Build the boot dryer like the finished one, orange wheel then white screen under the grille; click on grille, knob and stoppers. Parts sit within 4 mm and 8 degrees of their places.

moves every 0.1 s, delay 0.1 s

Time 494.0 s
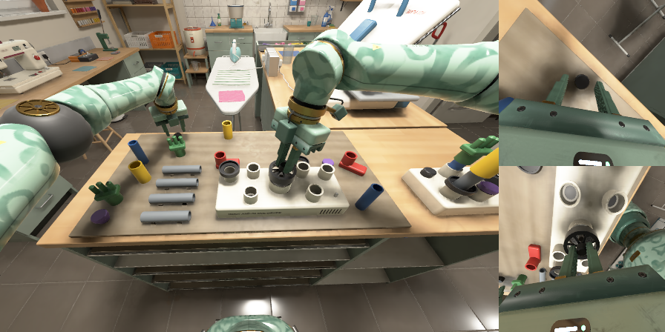C546 R519578322485598491553500415018e594522299 L426600392483594529585500553050e424540304

R500507500 L500509499500500500469
R500507499 L500505499
R500508499
R500508500
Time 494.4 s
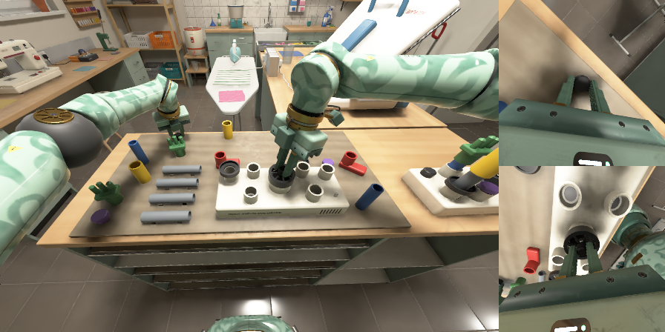C546 R519581322485599491553500415018e595524300 L426603392483594529585499553029e425542305

R500509500
R500512500
R500515500
R501516500
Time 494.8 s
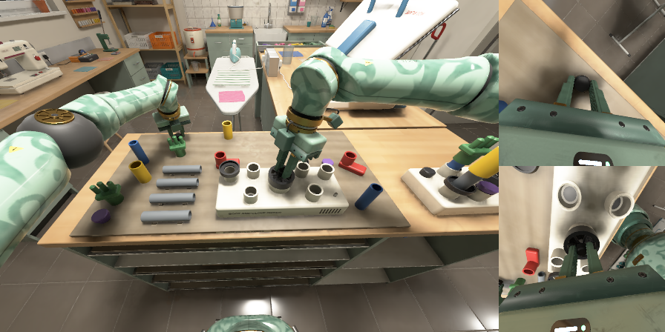C546 R519582323485598491553501415018e595525300 L426603392483594529585499553029e425542305

R501515500499500499500
hold
hold
hold
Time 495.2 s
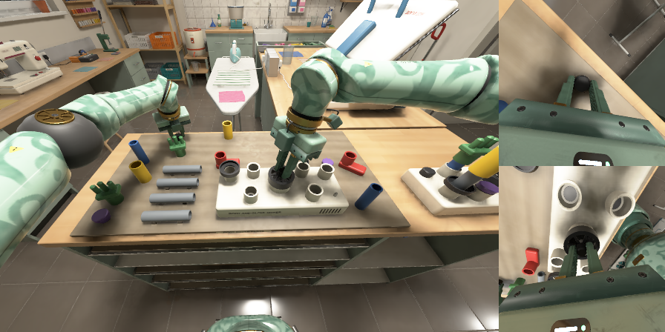C546 R519582323485598491553500415018e595525300 L426603392483594529585499553029e425542305

hold
L500501503
hold
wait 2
R501509500
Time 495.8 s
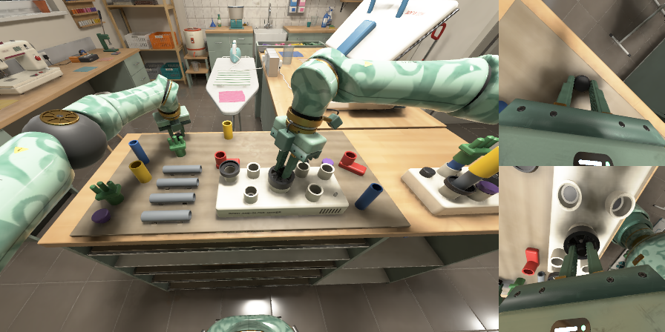C546 R519582323485598491553500415018e595525300 L426603392483594529585499553029e426543306

R501504500
R501500500
R500498500 L500501501
hold
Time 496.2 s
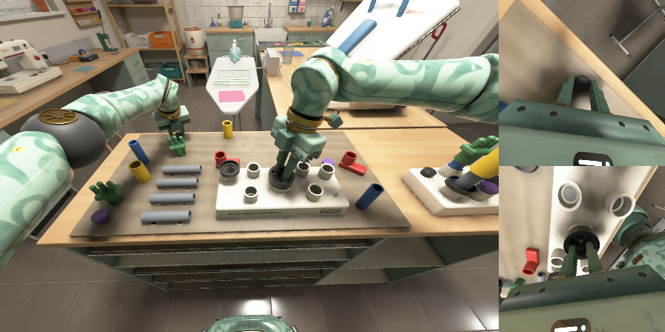C546 R519582322485598491553500415018e595524300 L426603392483594529585500553029e426542305

hold
hold
R501498500500500499512 L501491500
L502479499500502500500
L507465495501505500500
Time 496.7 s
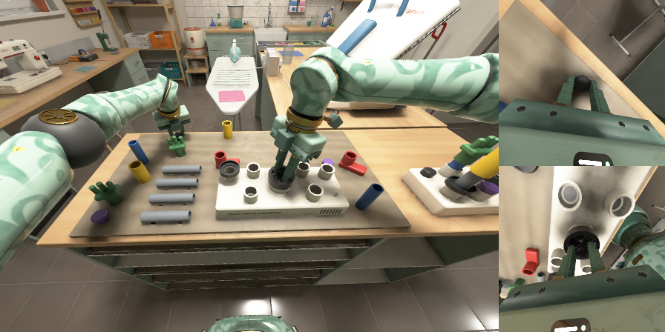C546 R520581322486599491553500415030e595524299 L426601392483594529585500553029e425540305

L516459489500508500500
R499499499 L529459482500511499500
R500498499 L541464475499514499500
R501490499 L548471470499516500500
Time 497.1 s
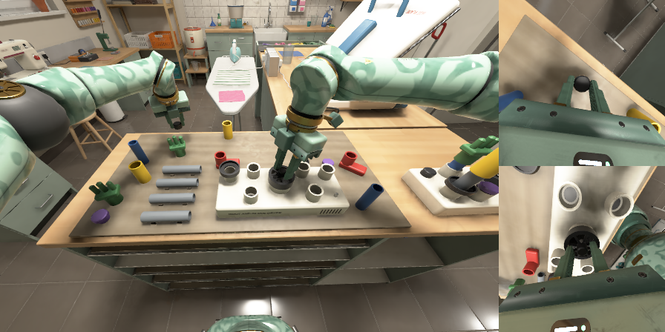C546 R519581322486599491553499415030e594524300 L435585387487594532591499541029e416526301

R502481499 L552478468500518500500e491482494
R510472500 L555484466500519500500
R520466500 L556488466500519500500
R531462500 L558491465499520500500
